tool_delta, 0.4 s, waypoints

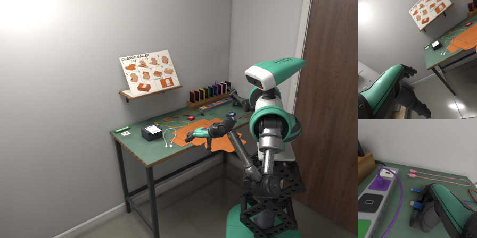R 506 917 2239, -14 91 38, 94 0 35, 15, tips 18 26 106, 17 69 107, 7 44 75, -10 40 66, -21 39 60. L 75 640 1072, -20 96 18, 72 27 -64, 96, tips 15 12 123, 21 -106 124, 4 -106 125, -13 -107 122, -28 -104 102. Base. Camera 1763, -2 42 91, 100 4 0

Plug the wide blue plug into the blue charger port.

R499500503500500500488t500508497i501492497m500500497r500500497l500500497 L500500500 B500500500
